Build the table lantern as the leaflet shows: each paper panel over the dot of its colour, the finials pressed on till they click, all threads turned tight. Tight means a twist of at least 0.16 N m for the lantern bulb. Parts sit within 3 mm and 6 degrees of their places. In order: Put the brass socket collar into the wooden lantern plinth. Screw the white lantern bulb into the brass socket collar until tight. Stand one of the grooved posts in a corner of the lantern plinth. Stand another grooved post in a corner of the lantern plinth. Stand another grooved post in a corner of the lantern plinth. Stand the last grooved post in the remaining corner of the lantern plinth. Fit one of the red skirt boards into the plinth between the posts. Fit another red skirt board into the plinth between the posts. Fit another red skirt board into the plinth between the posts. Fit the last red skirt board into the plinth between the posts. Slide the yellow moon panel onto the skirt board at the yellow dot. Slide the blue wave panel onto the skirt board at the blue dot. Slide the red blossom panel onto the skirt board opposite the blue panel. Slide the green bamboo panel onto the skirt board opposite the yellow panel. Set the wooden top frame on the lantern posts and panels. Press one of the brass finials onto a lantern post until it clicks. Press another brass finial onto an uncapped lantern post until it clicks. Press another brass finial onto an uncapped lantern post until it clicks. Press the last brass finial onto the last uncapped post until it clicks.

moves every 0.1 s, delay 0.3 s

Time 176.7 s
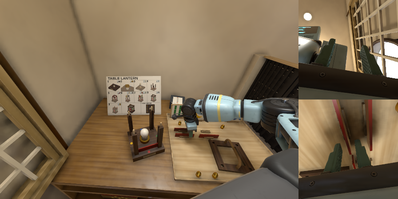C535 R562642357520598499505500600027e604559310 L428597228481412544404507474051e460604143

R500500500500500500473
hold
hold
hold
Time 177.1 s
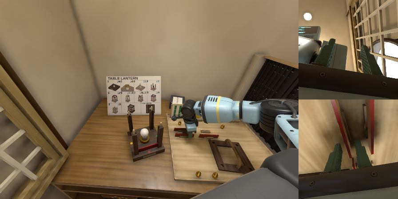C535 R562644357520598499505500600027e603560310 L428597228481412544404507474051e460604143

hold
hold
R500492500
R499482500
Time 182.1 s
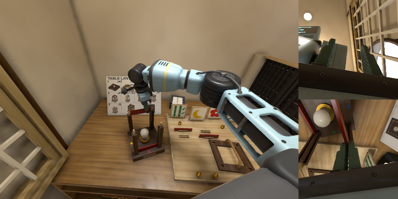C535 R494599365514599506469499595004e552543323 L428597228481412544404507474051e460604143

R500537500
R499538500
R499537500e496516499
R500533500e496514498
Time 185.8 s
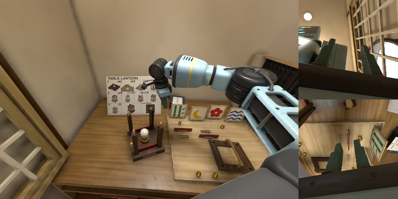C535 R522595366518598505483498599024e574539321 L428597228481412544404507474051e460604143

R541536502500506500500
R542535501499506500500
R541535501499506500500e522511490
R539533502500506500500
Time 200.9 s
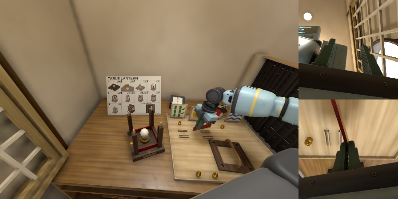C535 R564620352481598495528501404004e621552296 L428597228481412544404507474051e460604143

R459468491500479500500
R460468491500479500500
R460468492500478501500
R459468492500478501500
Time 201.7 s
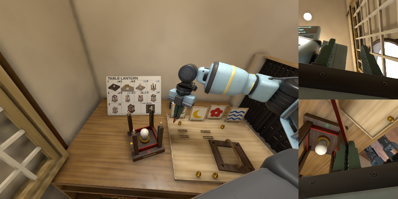C535 R529592344487598484581501441004e601542312 L428597228481412544404507474051e460604143

R459497492500478500500e460497512
R459501492500478501500e459499510
R459504491500478501500
R459501491501478501500
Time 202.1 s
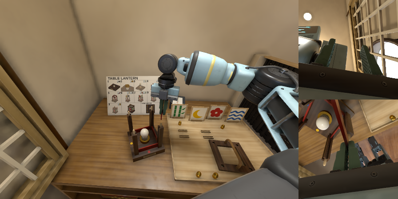C535 R511584340494598481596501471004e584537319 L428597228481412544404507474051e460604143

R460504492500479500500
R461505492500480500500
R468504494500483500500
R478503495501487500500
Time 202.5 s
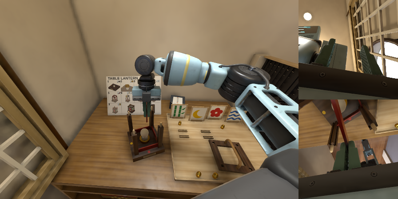C535 R493584336499598481600501504004e566537322 L428597228481412544404507474051e460604143

R489501498
R496500499500498501500
R500500500
hold
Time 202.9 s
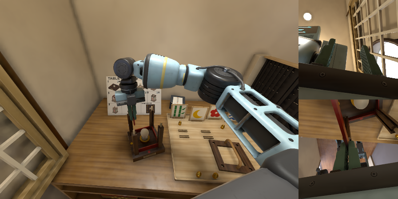C535 R480586334505598481595501530004e551539322 L428597228481412544404507474051e461604143

hold
hold
R500506499502501500500
R499512499504501501500e504500500
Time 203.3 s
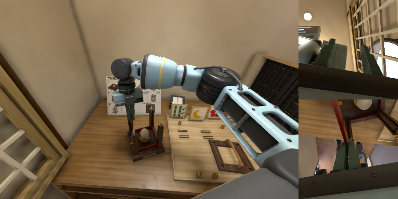C535 R479586334504598481595502531004e550539322 L428597228481412544404507474051e460604143

R500515499504501501500
R500513500
R500514500
R500512500
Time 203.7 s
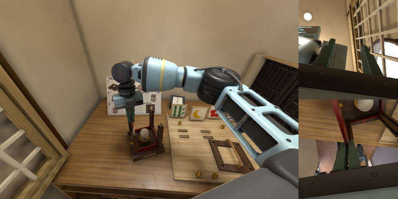C535 R479589333504599485595501531004e550539322 L428597228481412544404507474051e460604143

R500507500
hold
R500500500
hold
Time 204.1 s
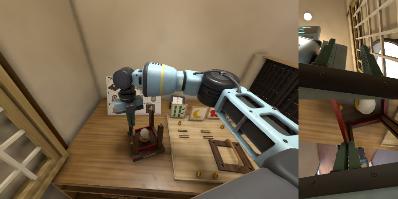C535 R479595333503599486595501530004e551542323 L428597228481412544404507474051e460604143

hold
R500502500
R501504501
R501505500
R500504500
R500504499
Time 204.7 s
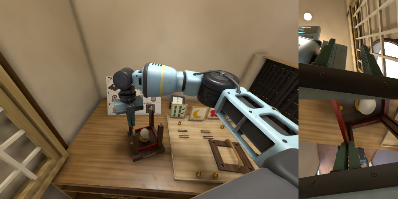C535 R479595333503599486595501530004e551542323 L428597228481412544404507474051e460604143

R500504499
R500505500
R500504500
R500503500
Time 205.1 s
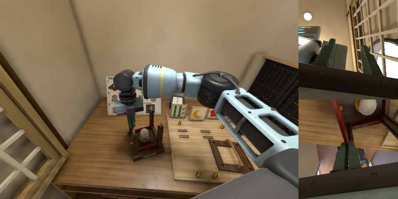C535 R479597333503599486595501530004e551543323 L428597228481412544404507474051e460604143

hold
hold
hold
R500507501498500498500
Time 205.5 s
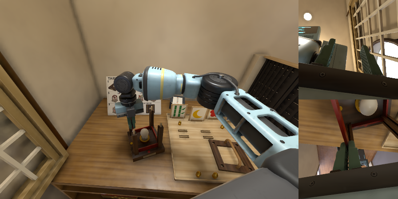C535 R479599333503599486595501530004e551544323 L428597228481412544404507474051e460604143

R500515501496500497500
R499524501497500497500
R499529500
R500534500e497515500
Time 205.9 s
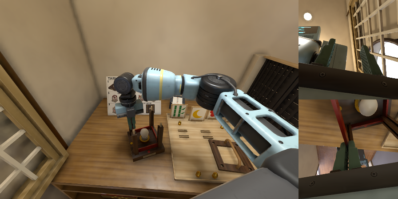C535 R479601334505599484595500530004e550545323 L428597228481412544404507474051e460604143

R501537500e497516500
R500538500e497518499
R500537499
R500533500
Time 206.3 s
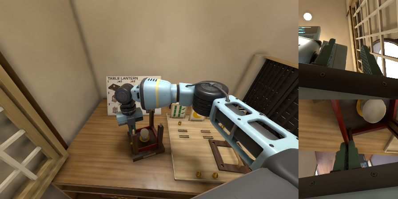C535 R479614334507598482595498530004e548551323 L428597228481412544404507474051e460604143

R500528500500500500500
R500520500
R500514500
R500510500
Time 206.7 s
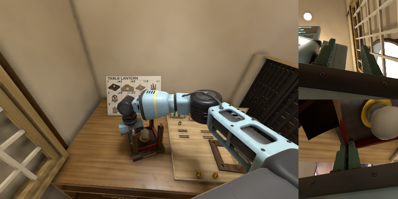C535 R479629334507598482595499530004e547559322 L428597228481412544404507474051e460604143

R500509500
R500506500
hold
hold
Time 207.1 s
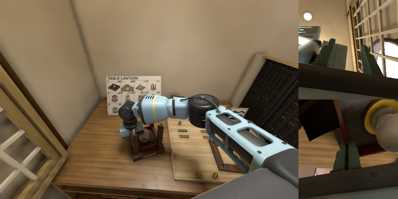C535 R479635334507598482595498530004e546563321 L428597228481412544404507474051e460604143

hold
R500500499499500500512
hold
R500500500
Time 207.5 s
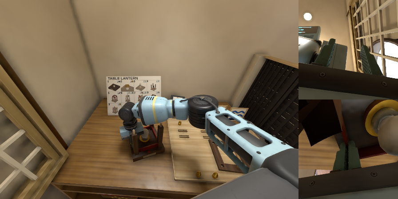C535 R479636334507598483595498530004e546564321 L428597228481412544404507474051e460604143

hold
hold
hold
R500491500
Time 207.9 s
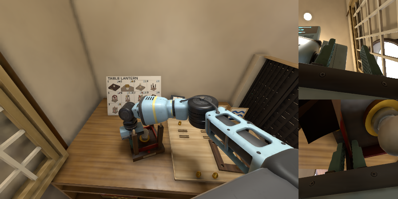C535 R479636334507598482595499530016e546564321 L428597228481412544404507474051e460604143

R500481500
R500472501e503482503
R500466500
R500458500
R500453500
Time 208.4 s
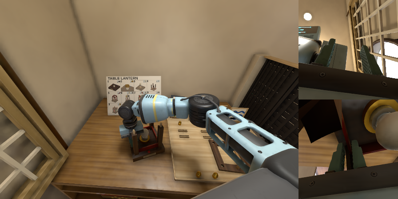C535 R479632333507598482595499530016e546562321 L428597228481412544404507474051e460604143

R500450500
R500449501e501471500
R500451501
R500456500
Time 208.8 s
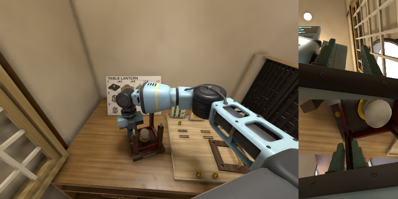C535 R479615334507598482595499530016e548553322 L428597228481412544404507474051e460604143

R500467500500500499500
R500476500
R500488500
hold
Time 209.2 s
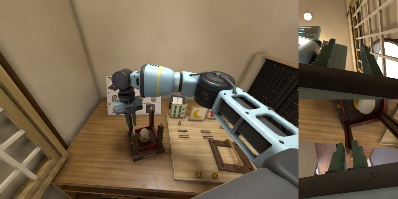C535 R479594334507598482595499530016e548542322 L428597228481412544404507474051e460604143

hold
hold
B501496500
B503490500
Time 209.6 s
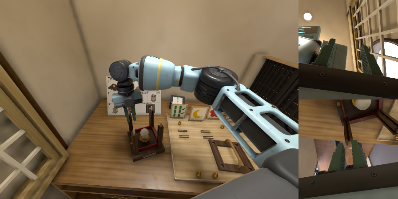C535 R479588334507598482595498530016e548539322 L428597228481412544404507474051e460604143

R501500501 B505482500
B507476499
B509471499
B510468499
B510467500
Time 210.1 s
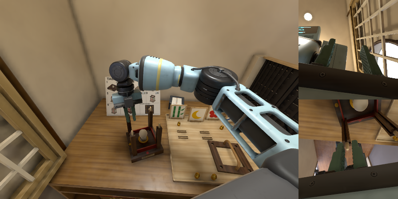C535 R479588334508598482595498530016e548539322 L428597228481412544404507474051e461604143

B510467500
B509469500
B507473499
B506479499
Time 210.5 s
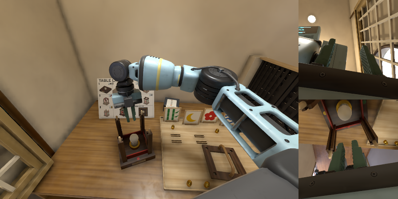C535 R479588334508598482595498530016e548539322 L428597228481412544404507474051e460604143

B505486500
B502493500
hold
hold
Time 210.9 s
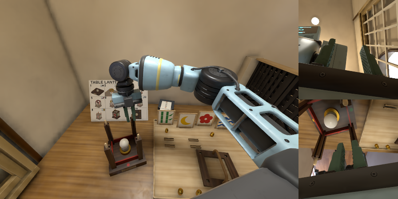C535 R478588334507598482595498530016e547539322 L428597228481412544404507474051e460604142

hold
hold
hold
hold
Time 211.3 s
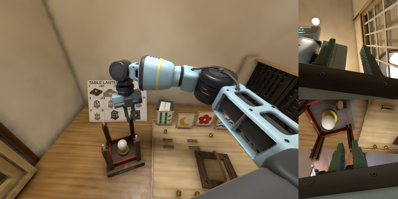C535 R479588334507598482595498530016e548539322 L428597228481412544404507474051e460604143

hold
R508502503500497500504
R518505508500493500506
R530508513500489500500
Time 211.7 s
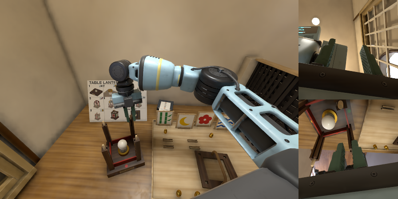C535 R478588334507598482595498530016e548539322 L428597228481412544404507474051e460604143

R538509516499485501506
R544510518499483501500
R547511520500482500500e536504499
R548512520500481500500e536503497
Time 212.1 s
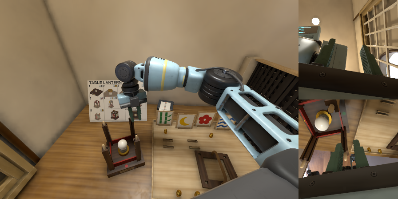C535 R486590337509598483592498539022e554540323 L428597228481412544404507474051e460604143

R548512521499481501500e535504496
R548513521499481501500
R548512520500481500503
R548511520500481500500
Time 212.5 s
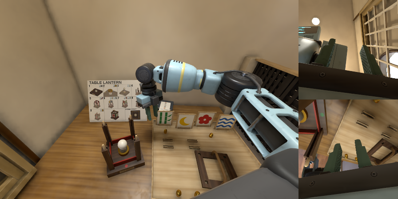C535 R505594345512598486578499562028e569542323 L428597228481412544404507474051e460604143

R547511520500481501500
R547512521500481501500
R547512521500481500500e526502490
R547512520500482500500e525501489
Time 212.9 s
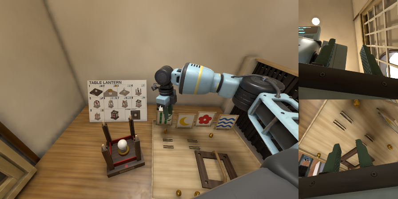C535 R526600354515598489558501582031e583545320 L428597228481412544404507474051e460604143

R547511520501482501500e524502489
R545511519501482501500
R541511518500484501500
R531508514500487500500
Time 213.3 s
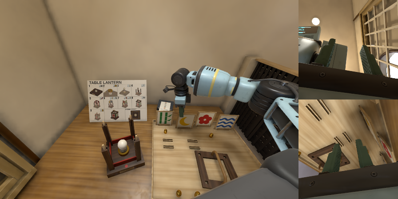C535 R547605363516599494533501594031e595547315 L428597228481412544404507474051e460604143

R522505510500491500500
R511502505501495500500
R504501502
R500500500
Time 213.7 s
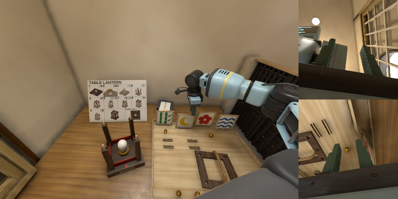C535 R564609370515599498510500600031e603549311 L428597228481412544404507474051e460604143

hold
R499501501499500500500
R496505505498500500500
R493510509497500501500
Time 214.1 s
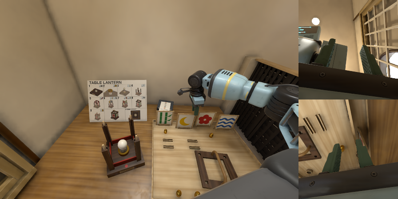C535 R567610372515599500505499600031e604549310 L428597228481412544404507474051e460604143

R492516509497500501500
R495521507497500500500
R497521503
R499518501
